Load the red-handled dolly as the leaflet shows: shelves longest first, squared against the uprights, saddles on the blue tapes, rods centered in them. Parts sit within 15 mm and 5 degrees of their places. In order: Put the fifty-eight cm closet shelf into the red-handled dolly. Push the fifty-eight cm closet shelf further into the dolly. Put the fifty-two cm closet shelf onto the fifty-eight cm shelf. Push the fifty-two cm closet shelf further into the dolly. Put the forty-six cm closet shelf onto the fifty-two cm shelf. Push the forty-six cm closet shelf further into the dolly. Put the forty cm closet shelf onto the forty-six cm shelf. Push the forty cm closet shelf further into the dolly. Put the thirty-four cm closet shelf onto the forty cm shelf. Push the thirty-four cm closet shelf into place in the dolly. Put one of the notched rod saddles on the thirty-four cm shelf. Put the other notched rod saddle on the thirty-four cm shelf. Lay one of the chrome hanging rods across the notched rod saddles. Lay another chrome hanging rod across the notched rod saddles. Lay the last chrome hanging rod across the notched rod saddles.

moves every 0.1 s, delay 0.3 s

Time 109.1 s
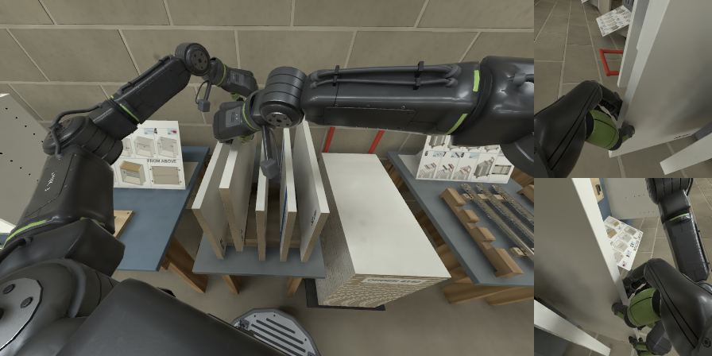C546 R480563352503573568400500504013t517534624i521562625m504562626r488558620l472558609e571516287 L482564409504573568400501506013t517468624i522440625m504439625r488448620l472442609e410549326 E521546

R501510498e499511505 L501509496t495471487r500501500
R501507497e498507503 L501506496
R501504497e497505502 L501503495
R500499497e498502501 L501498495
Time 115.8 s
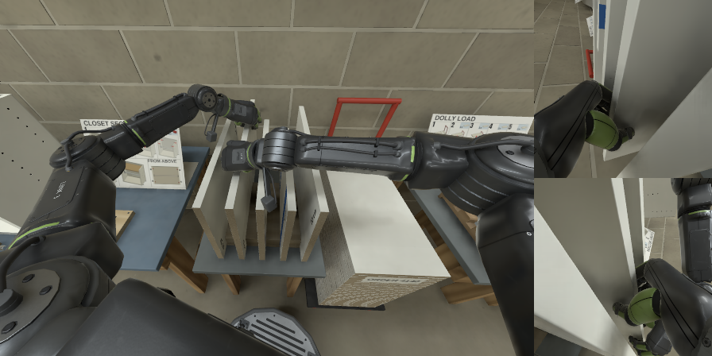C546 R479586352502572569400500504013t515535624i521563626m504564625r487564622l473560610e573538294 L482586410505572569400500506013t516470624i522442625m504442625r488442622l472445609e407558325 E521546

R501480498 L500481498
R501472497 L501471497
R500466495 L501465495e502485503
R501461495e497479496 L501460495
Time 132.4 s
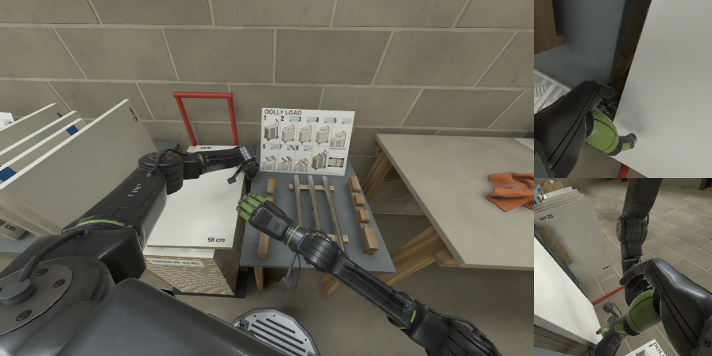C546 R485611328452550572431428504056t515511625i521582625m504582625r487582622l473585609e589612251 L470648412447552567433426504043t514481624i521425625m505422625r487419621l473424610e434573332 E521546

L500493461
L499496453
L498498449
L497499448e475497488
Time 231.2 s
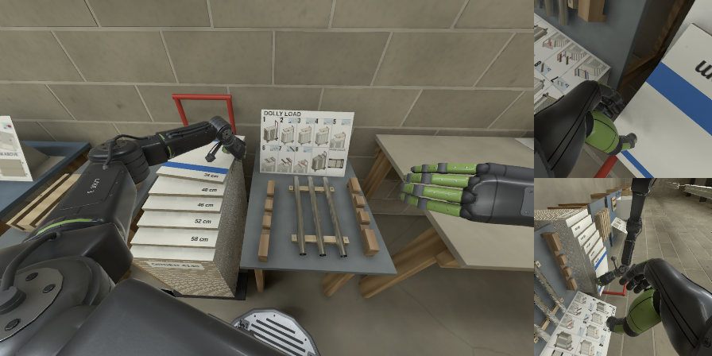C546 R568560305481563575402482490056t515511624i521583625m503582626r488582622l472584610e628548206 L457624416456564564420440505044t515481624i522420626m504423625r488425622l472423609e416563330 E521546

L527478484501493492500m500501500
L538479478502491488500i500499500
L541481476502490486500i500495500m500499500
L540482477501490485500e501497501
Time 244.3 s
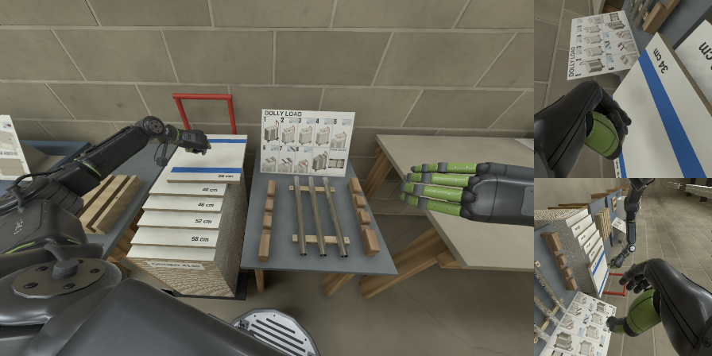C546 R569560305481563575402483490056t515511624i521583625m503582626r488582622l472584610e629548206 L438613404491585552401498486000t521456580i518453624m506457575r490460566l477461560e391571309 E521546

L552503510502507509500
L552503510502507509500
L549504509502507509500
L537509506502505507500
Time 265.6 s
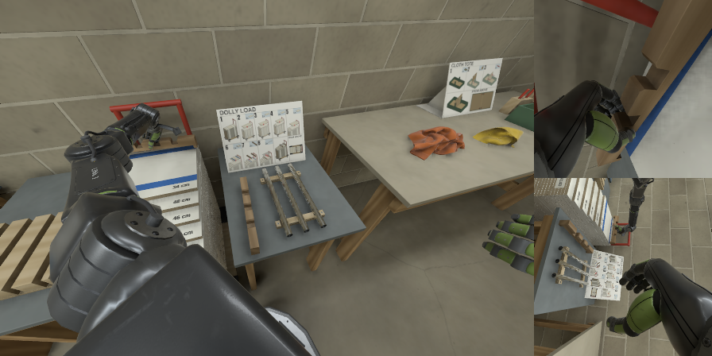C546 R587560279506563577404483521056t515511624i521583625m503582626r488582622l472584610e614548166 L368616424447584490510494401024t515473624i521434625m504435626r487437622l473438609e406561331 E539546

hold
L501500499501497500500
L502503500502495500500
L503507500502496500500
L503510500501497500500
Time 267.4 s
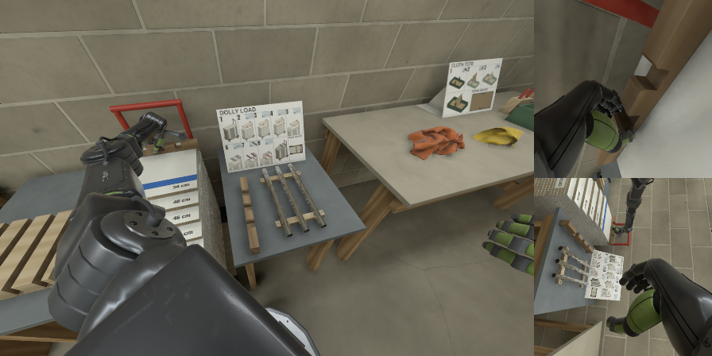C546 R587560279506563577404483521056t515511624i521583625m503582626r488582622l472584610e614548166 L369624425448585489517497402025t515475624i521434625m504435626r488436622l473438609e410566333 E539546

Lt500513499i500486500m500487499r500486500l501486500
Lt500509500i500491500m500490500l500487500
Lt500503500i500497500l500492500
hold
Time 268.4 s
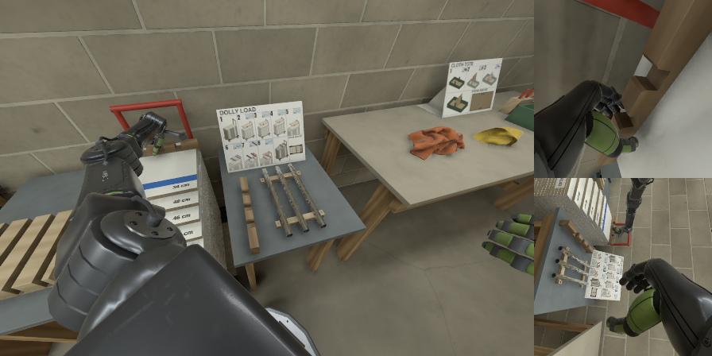C546 R587560279506563577404483521056t515511624i521583625m503582626r488582622l472584610e614548166 L370624425448585489517497401050t515486625i521421625m504421626r488420622l473419610e410566333 E539546

L502486498
L505479496
L510473492500501500500
L518473486500504500500
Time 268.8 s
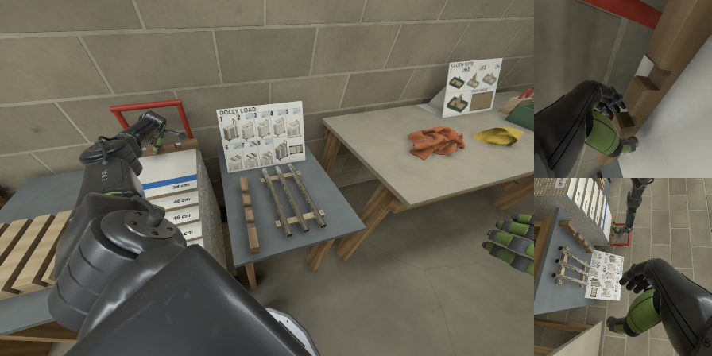C546 R587560279506563577404483521056t515511624i521583625m503582626r488582622l472584610e614548166 L370622425448585488517497402050t515486624i521421625m504421626r488420622l473419610e408564332 E539546

L529479478500506500500
L537486472500508500500
L542491467500509500500e488453479
L544492465500510500500e491463480
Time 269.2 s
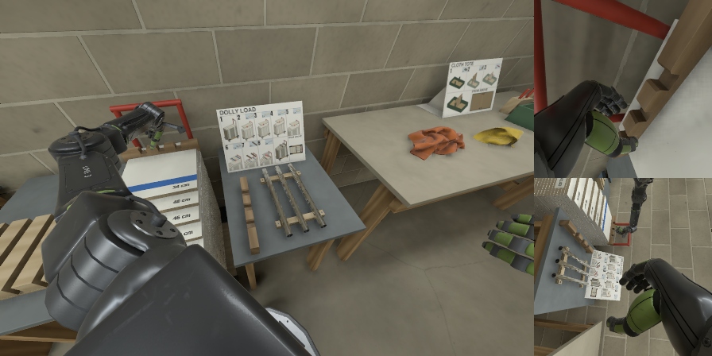C546 R587560279506563577404483521056t515511624i521583625m503582626r488582622l472584610e614548166 L374613422447584490514498401050t515486624i521421625m504421626r488420622l473419610e402555328 E539546

L544492464500510500500e494468481
L544492465500510500500
L544492465500510500500
L545491466500510500500
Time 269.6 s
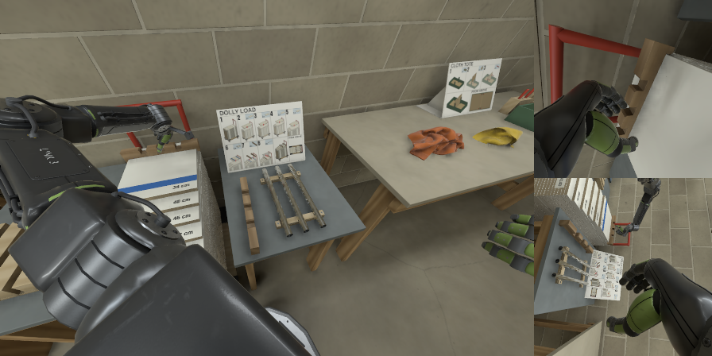C546 R587560279506563577404483521056t515511624i521583625m503582626r488582622l472584610e614548166 L393607407445584500499499400050t515486624i521421625m504421626r488420622l473419610e395532317 E539546

L545491466500510501500
L544492468500511501500
L542494470500512500500
L539498473500513500500
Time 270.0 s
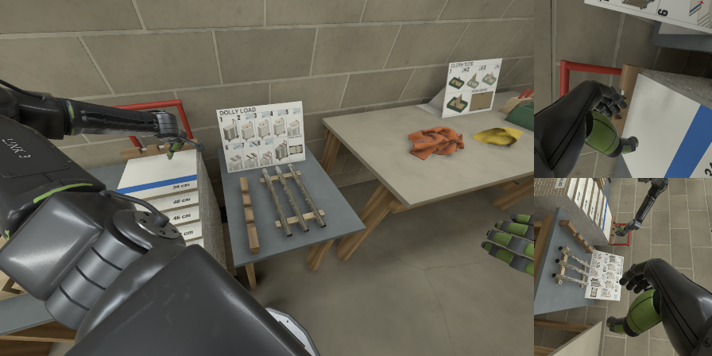C546 R587560279506563577404483521056t515511624i521583625m503582626r488582622l472584610e614548166 L412604393445583509483500401050t515486624i521421625m504421626r488420622l473419610e394523311 E539546

L535503478500515500500
L532507483499517500500
L530509485499519500500
L529510485500519500500
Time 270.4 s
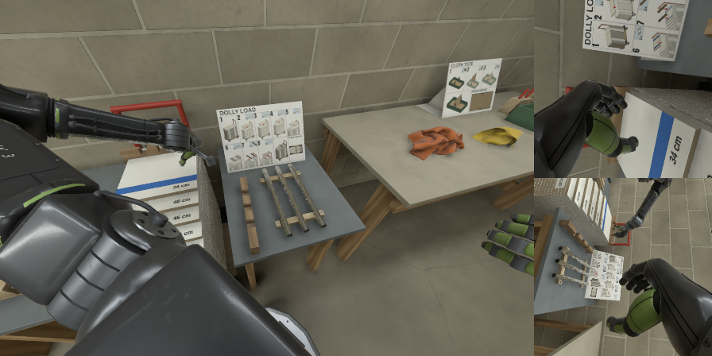C546 R587560279506563577404483521056t515511624i521583625m503582626r488582622l472584610e614548166 L430602381447582520465500406050t515486624i521421625m504421626r488420622l473419610e394522309 E539546

L529509485500519499500
L529510486500519499500
L529510486500519500500
L529510486499518500500
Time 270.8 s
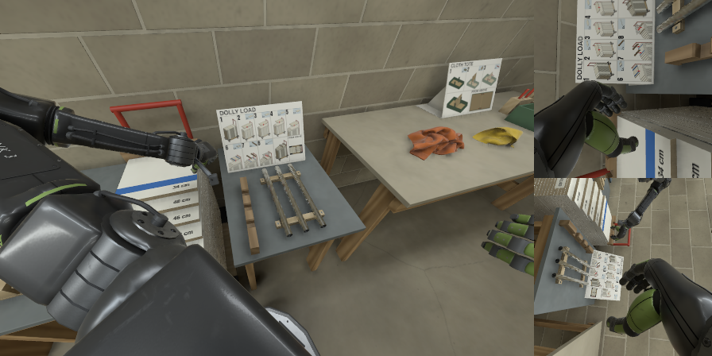C546 R587560279506563577404483521056t515511624i521583625m503582626r488582622l472584610e614548166 L443606374454582534441500420050t515486624i521421625m504421626r488420622l473419610e394523309 E539546

L529509486500518500500
L529509486500519500500
L528509486500519500500
L528510486500519499500
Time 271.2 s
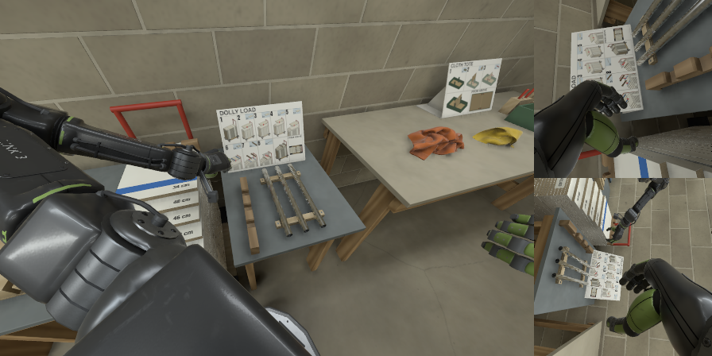C546 R587560279506563577404483521056t515511624i521583625m503582626r488582622l472584610e614548166 L456611369466583545420500439050t515486624i521421625m504421626r488420622l473419610e394527312 E539546

L528510486500519499500
L527511487499518500500
L525512489499516500500
L520517493500513500500
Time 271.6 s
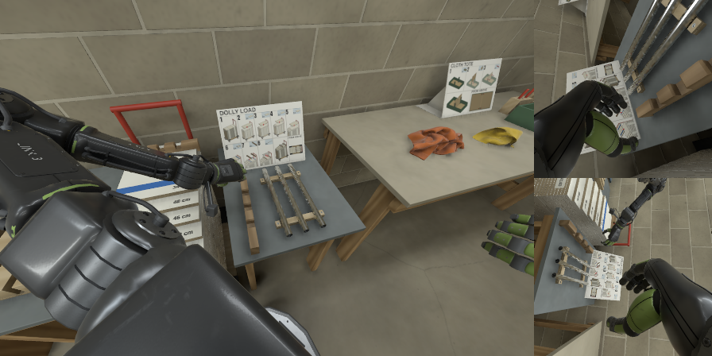C546 R587560279506563577404483521056t515511624i521583625m503582626r488582622l472584610e614548166 L467615363478583552408500461050t515486624i521421625m504421626r488420622l473419610e394530315 E539546

L512524497500509500500
L505526500500504500500
L501520502
L500513501
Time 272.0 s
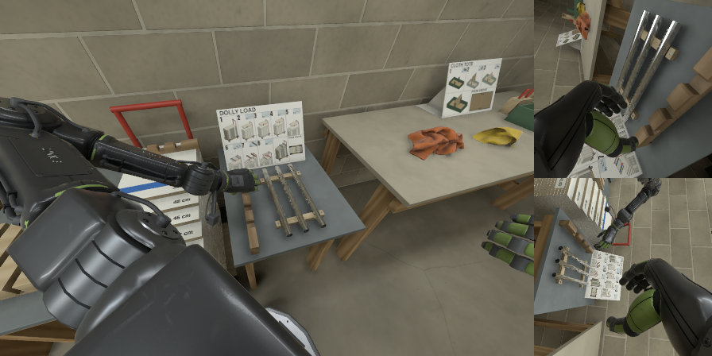C546 R587560279506563577404483521056t515511624i521583625m503582626r488582622l472584610e614548166 L479622359492583556401500486050t515486624i521421625m504421626r488420622l473419610e396540321 E539546

hold
L500501500
hold
L500499500
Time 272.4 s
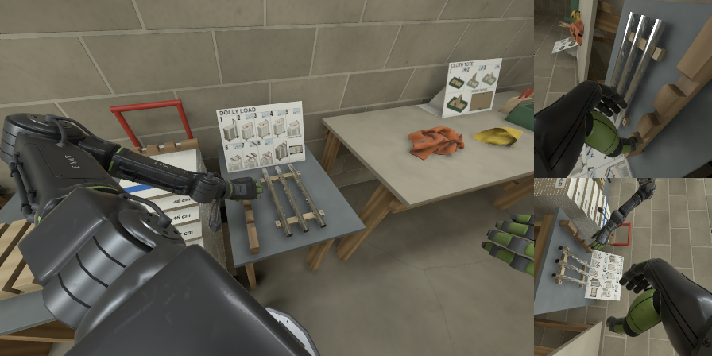C546 R587560279506563577404483521056t515511624i521583625m503582626r488582622l472584610e614548166 L480630359493583556401500488050t515486624i521421625m504421626r488420622l473419610e397546323 E539546

hold
hold
L499499500
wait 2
L500500500
hold
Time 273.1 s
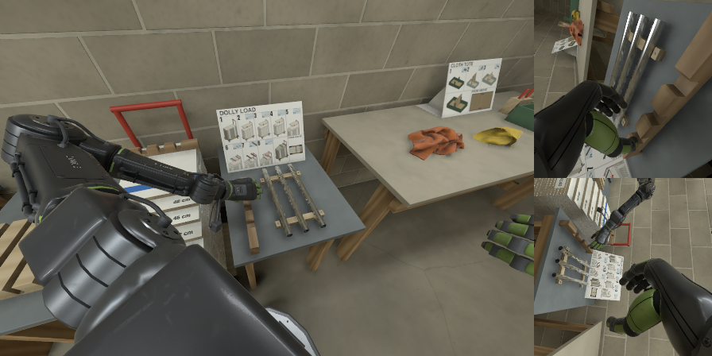C546 R587560279506563577404483521056t515511624i521583625m503582626r488582622l472584610e614548166 L479631359493583556401500488050t515486624i521421625m504421626r488420622l473419610e397545323 E539546

L500500500t500495500i500505500m500504500r500504500l500503500
L500505501t500492499i500504500m500503499l500504500
L500512501t500497500m500504500l500501500
L499520503t500492499i500504499m500503499l500501500
L499527504500501499500t500501500i500501500m500501500
L499526504
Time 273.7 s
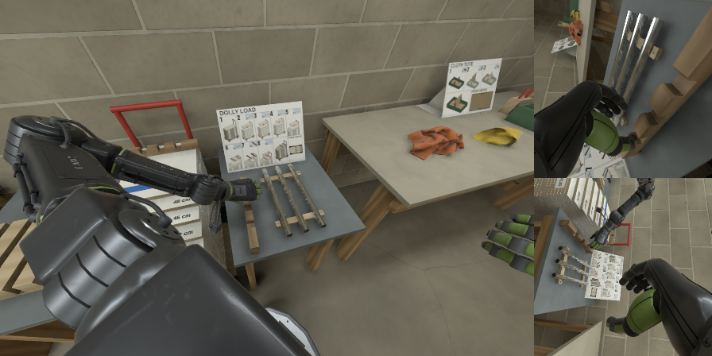C546 R587560279506563577404483521056t515511624i521583625m503582626r488582622l472584610e614548166 L479633360493583556401500488041t515480624i521424625m504424625r488424622l473422610e398547324 E539546

L500521502
L500514501
L500509501
hold
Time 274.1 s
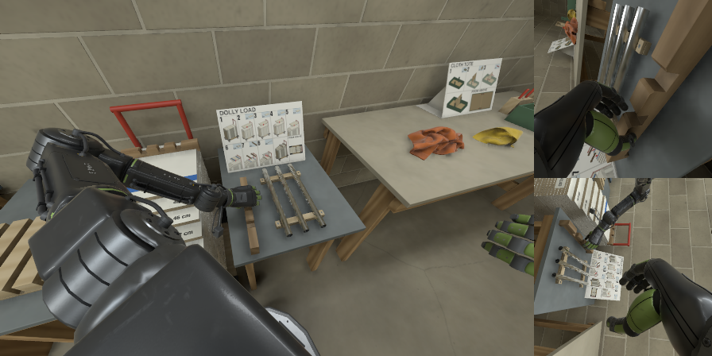C546 R587560279506563577404483521056t515511624i521583625m503582626r488582622l472584610e614548166 L479644361494583556401500489040t515480624i521425625m504425625r488424622l473422610e399555325 E539546

hold
L500499500
hold
Lt500496500i500505500m500504500r500505500l500503500
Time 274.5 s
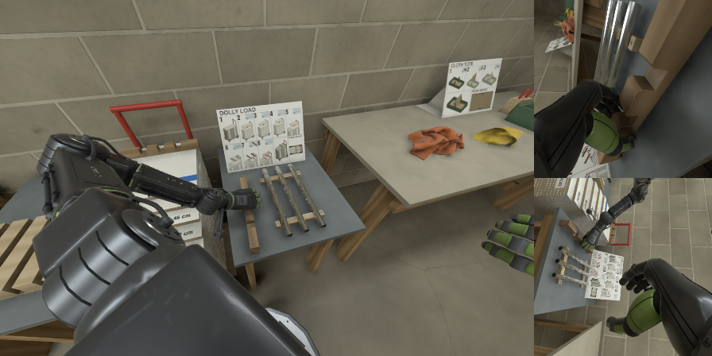C546 R587560279506563577404483521056t515511624i521583625m503582626r488582622l472584610e614548166 L479647361494583556401500489041t515481624i521425625m504425625r488424622l473422610e400557326 E539546

Lm500505500
Li500505500r500505500l500503500
Lt500497500i500505500m500505500r500505500l500503500
Lt500497500i500505500m500505500r500505500l500504500
Lt500497500i500505500r500505500
Lt500497500i499500500m500505500r500505500l500504500
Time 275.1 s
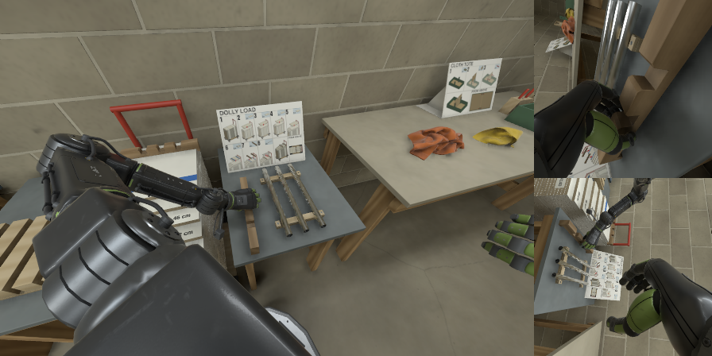C546 R587560279506563577404483521056t515511624i521583625m503582626r488582622l472584610e614548166 L479647361494583556401500489031t515477624i521431625m504431625r488430622l473426610e400557326 E539546

Li500503499m500501499r500505500l500509500
Lt501483496i499510497m500504498
Lt503471490i499516495m501506497r500504499
Lt503466487i499518494m501508497r500505498
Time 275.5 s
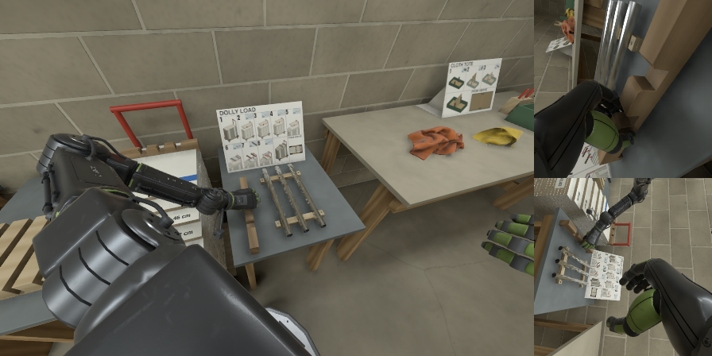C546 R587560279506563577404483521056t515511624i521583625m503582626r488582622l472584610e614548166 L479647361494583556401500489028t515476624i521433626m504434626r488435622l472430610e400557326 E539546

L500497500i500518494m501509497l500502500
L500494500i500519494m500509497r501506498
L500487500r501505498
L500478499
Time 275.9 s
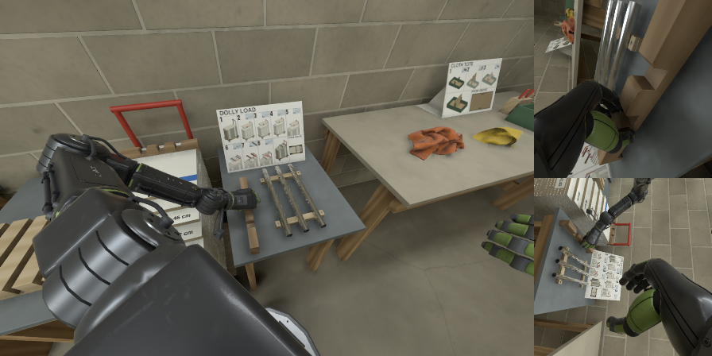C546 R587560279506563577404483521056t515511624i521583625m503582626r488582622l472584610e614548166 L479647361494583556401500489024t516474624i521434625m504435625r487436622l472437610e400556326 E539546

L498466499
L497458499
L497462499
L499473498
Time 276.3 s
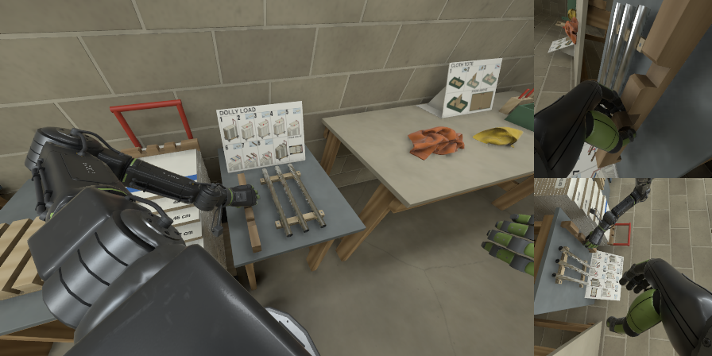C546 R587560279506563577404483521056t515511624i521583625m503582626r488582622l472584610e614548166 L478638361494583556401500489024t517473624i521434626m504435625r488437621l472439610e398549324 E539546

L499485499
hold
hold
Lt500469488i499520493r500504499
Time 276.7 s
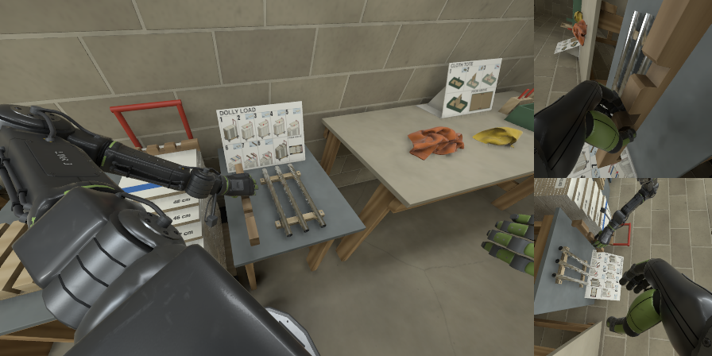C546 R587560279506563577404483521056t515511624i521583625m503582626r488582622l472584610e614548166 L477626361494583556401500489024t517473624i521434626m504435625r488437621l472439610e396539321 E539546

hold
hold
hold
hold
